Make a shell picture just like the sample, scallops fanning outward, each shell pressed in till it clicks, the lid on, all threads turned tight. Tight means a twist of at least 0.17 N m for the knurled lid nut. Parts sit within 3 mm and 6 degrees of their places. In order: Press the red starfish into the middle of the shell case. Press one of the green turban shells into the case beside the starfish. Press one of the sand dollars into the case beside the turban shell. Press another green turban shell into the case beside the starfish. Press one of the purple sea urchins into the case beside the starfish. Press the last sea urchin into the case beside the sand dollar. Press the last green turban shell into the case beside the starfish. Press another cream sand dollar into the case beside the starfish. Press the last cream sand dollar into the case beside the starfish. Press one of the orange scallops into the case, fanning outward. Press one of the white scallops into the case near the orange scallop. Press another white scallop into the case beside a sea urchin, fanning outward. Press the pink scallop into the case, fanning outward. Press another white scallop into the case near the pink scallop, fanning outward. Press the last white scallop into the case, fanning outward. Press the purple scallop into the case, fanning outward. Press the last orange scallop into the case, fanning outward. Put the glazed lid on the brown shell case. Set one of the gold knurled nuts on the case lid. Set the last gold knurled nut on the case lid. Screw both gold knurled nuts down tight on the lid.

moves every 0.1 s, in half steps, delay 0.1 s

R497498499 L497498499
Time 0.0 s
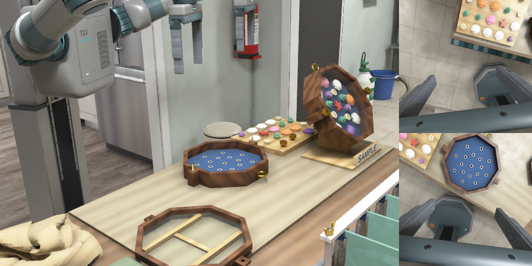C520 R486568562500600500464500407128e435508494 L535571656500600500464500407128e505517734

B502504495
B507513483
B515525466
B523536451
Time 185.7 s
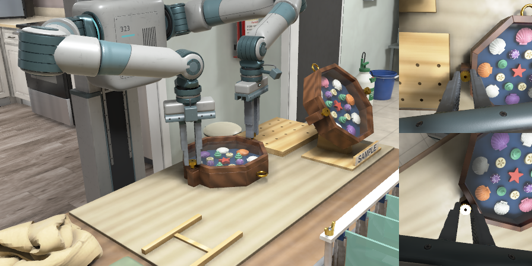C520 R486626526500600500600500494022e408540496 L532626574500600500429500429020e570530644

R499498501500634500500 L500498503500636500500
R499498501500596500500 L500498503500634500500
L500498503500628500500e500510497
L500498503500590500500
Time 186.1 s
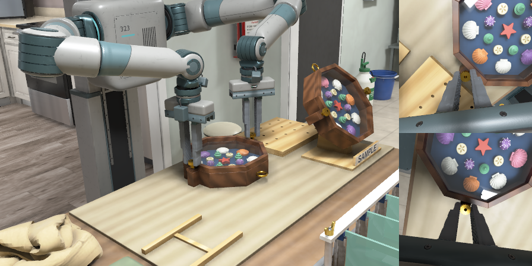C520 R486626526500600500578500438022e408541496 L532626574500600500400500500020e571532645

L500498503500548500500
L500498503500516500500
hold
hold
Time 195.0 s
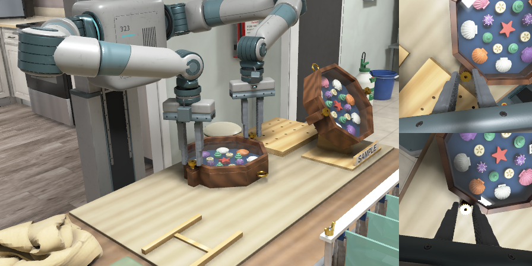C520 R486626526500600500599500489030e408541496 L532626574500600500406500466029e571532645

R499498501500368500500e504494501 L499498501500368500500
R499498501500368500500 L500498503500368500500e497492497
R499496501500366500500 L499498504500368500500
R500496503500366500500 L500498503500366500500
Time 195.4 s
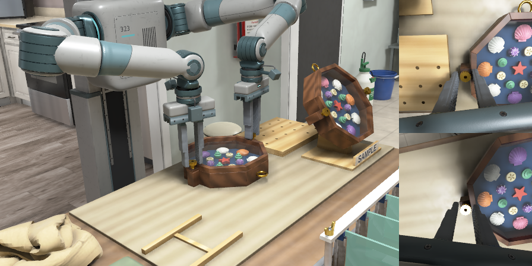C520 R486626526500600500578500562030e409539496 L532626574500600500457500410029e570529644

R500498503500366500500 L499498501500366500500e495492491
R499498501500366500500 L499498501500366500500
R499498501500366500500 L499498501500366500500
R499498501500368500500e503502500 L500498503500366500500
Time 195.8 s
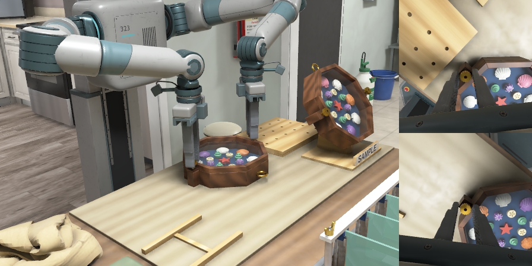C520 R486626526500600500511500599030e409540496 L532626574500600500534500406029e570528644

R500498503500368500500 L500498503499368499500
R500498503500368500500 L500498503499368499500e494488494
R500498503500366500500 L499498501500368500500
R499498501500366500500e504496501 L499498501500366500500
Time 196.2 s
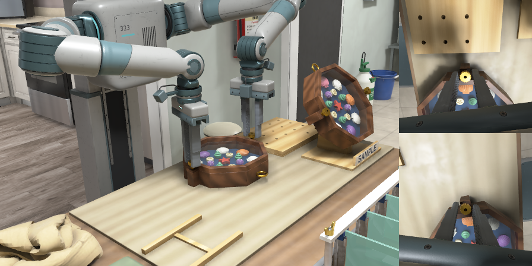C520 R486626526500600500438500578030e409540496 L532626574500600500590500457029e569526643

R499498501500366500500 L499498501500366500500e494488494
R499498501500366500500 L500498503500366500500
R500498503500368500500 L500498503500366500500
R499498501500368500500 L499498501500366500500e493486493
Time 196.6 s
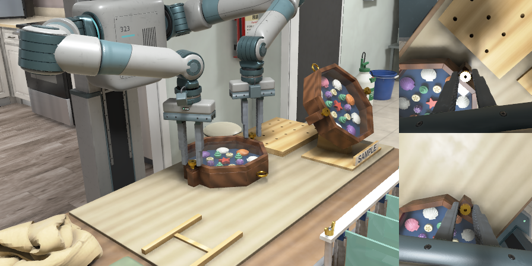C520 R486626526500600500401500511030e409540496 L532626574500600500594500534029e568524643

R499498501500368500500 L499498501499368499500
R499498501500366500500 L499496501499368499500
R500498503500366500500e503496500 L500498503500368500500
R500498503499366499500 L500498503500366500500
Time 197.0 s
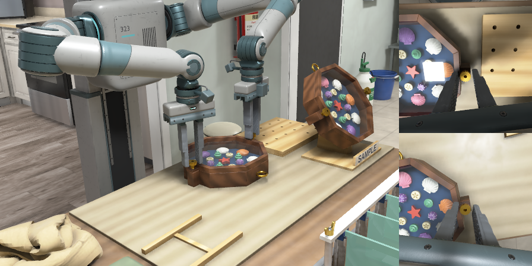C520 R486626526500600500422500438030e408540496 L532626574500600500543500590029e567521642

R500498503499366499500 L500498503500366500500e490482490
R499498501499366501500 L499498501500366500500
R499498501499390501500 L499498501500390500500
R499498501500432500500 L499498501500432500500
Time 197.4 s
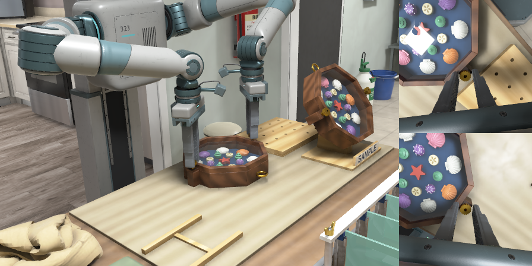C520 R486626526500600500489500401030e409540496 L532626574500600500466500594029e566517641

R500498503
hold
R500498503500500500480 L499498504500500500481
hold
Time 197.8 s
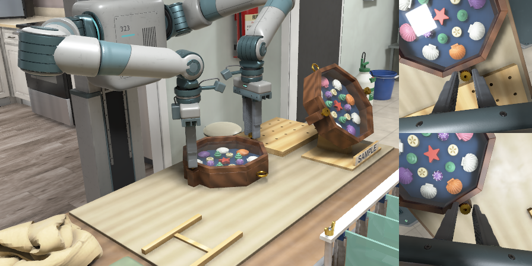C520 R486626526500600500509500400028e408540496 L532626574500600500448500585028e565517640

hold
hold
R499498501500524500500 L500498503500524500500
R499498501500566500500 L500498503500566500500
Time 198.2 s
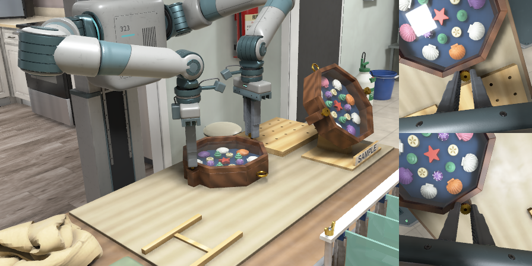C520 R486626526500600501506501400022e408540496 L532626574500600500451500587020e565517641

R499498501499604501500e506498500 L500500503500604500500e506518500
R499498501499624501500 L500500503500624500500
R499498501500630500500 L500498503500630500500
R499498501500632500500e504498501 L500500503500632500500
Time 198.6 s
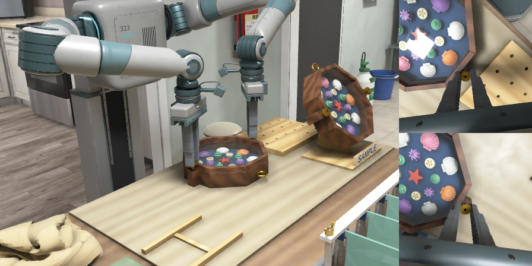C520 R486626526500600500444500417022e408540496 L532626574500600500514500599020e567520641

R499498501500634500500 L500500503500634500500e507518504
R499498501500634500500 L500500503500634500500
R499498501500634500500 L500500503500634500500
R499498501500634500500 L500500503500632500500
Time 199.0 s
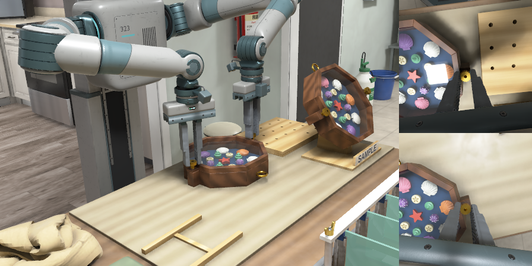C520 R486626526500600500402500481022e409539496 L532626574500600500580500560020e568522642

R499498501500634500500 L500500503500632500500
R499498501500634500500 L500500503500632500500e504516501
R499498501500634500500e503502500 L500500503500634500500
R499498501500634500500 L500500503500634500500
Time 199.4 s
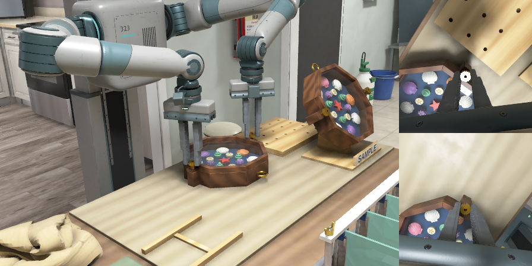C520 R486626526500600500417500556022e409540496 L532626574500600500599500487020e569525643

R499498501500634500500 L500500503500634500500
R499498501500632500500e504498501 L500500503500634500500
R499498501500632500500 L500500503500634500500e503516500
R499498501500634500500 L500500503500634500500
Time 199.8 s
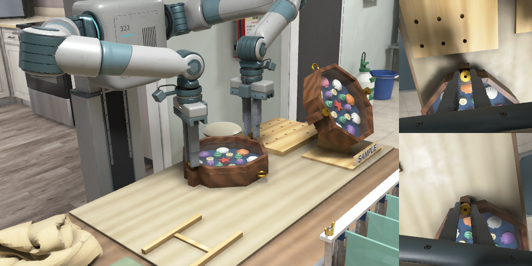C520 R486626526500600500481500598022e409540496 L532626574500600500560500420020e570528644

R499498501500634500500 L500500503500632500500
R499498501501634499500 L500498503500632500500
R499498501501634499500 L500498503500632500500e503510503
R499498501500634500500 L500498503500634500500
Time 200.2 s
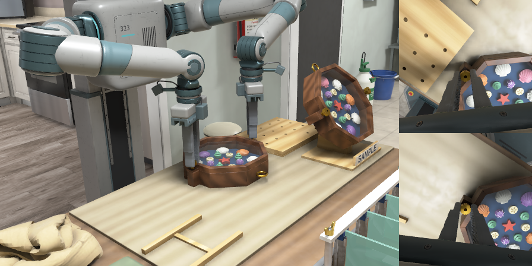C520 R486626526500600500556500583022e409540496 L532626574500600500487500401020e570530644

R499498501500634500500e503502500 L500500503500634500500
R499498501500632500500 L500500503500634500500
R499498501500632500500 L500500503500634500500
R499498501500634500500e500498500 L500500503500634500500
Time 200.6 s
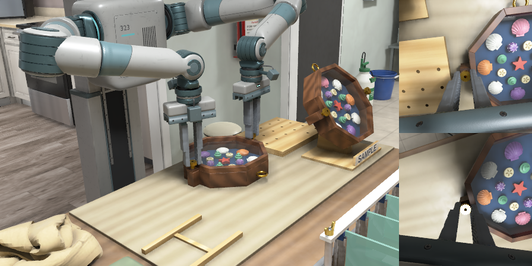C520 R486626526500600500598500519022e409541496 L532626574500600500420500440020e571531644

R499498501500634500500 L500498503500634500500e500508500
R499498501500634500500 L500500503500632500500
R499498501500610500500 L500500503500610500500
R499498501500568500500 L500498503500568500500
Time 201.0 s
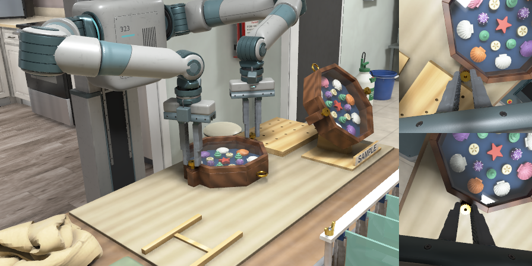C520 R486626526500600500584500446022e409540496 L532626574500600500401500511020e571532645

hold
hold
hold
hold
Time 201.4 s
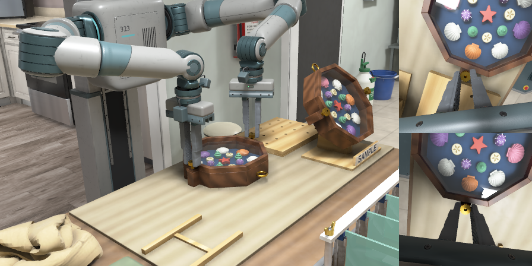C520 R486626526500600500576500436022e408541496 L532626574500600500403500524020e571533645

R500498503500500500510 L500498503500500500510
R500498503500500500508 L500498503500500500509
R500498503
hold
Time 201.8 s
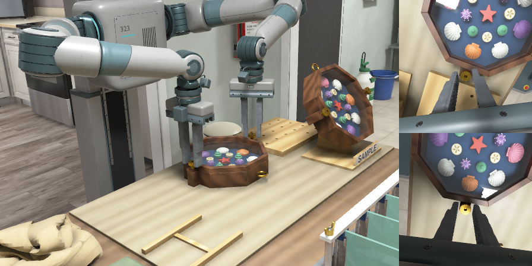C520 R486626526500600500576500435030e409541496 L532626574500600500403500524029e571533645

R499498501500476500500 L499498501500476500500
R499498501499434499500 L499498501500434500500e496494493
R499498501499396499500 L499498501500396500500
R500498503500374500500 L499498501500374500500
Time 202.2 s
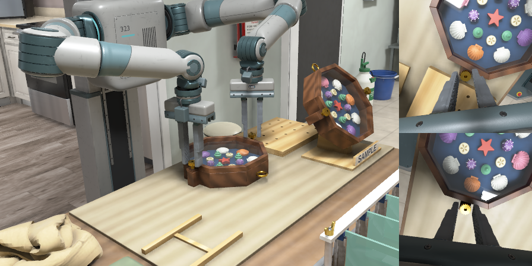C520 R486626526500600500588500453030e408541496 L532626574500600500400500503029e571532645

R500498503500368500500e507498502 L499498501500368500500
R500498503500368500500 L499498501500366500500
R499496501499368499500 L499498501499366499500e497490497
R499498501499368499500 L499498501499368499500
